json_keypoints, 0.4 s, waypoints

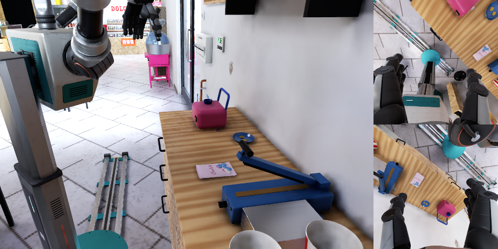R 225 -345 1476, 0 0 -100, -3 100 0, 124, tips 0 -72 145, 23 70 147, 0 70 147, -23 70 147. L 477 -76 1426, 0 0 -100, 0 -100 0, 126, tips 0 76 145, 23 -74 147, 0 -74 147, -23 -74 147. Base. Camera -381 -1055 1536, 69 59 -41, 65 -76 0
{"right": {"points": [224.7, -344.9, 1596.4, 227.1, -416.7, 1476.5, 222.8, -273.1, 1476.4], "thumb": [0.0, -71.7, 145.5], "index": [23.0, 69.6, 147.1], "middle": [0.0, 69.6, 147.1], "ring": [-23.0, 69.6, 147.1]}, "left": {"points": [477.2, -75.5, 1545.5, 477.3, -148.7, 1425.6, 477.2, -2.6, 1425.5], "thumb": [0.0, 75.7, 144.9], "index": [23.0, -74.0, 146.6], "middle": [0.0, -74.0, 146.6], "ring": [-23.0, -74.0, 146.6]}, "base": [0.0, 0.0, 0.000]}

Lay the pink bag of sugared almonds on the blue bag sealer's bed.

{"right": {"points": [241.4, -366.5, 1560.3, 258.9, -431.9, 1440.3, 223.9, -301.0, 1440.3], "thumb": [0.0, -67.6, 145.4], "index": [23.0, 66.9, 147.0], "middle": [0.0, 66.9, 147.0], "ring": [-23.0, 66.9, 147.0]}, "left": {"points": [478.1, -75.9, 1545.2, 478.2, -149.0, 1425.3, 478.1, -2.9, 1425.2]}, "base": [0.1, 0.1, 0.000]}
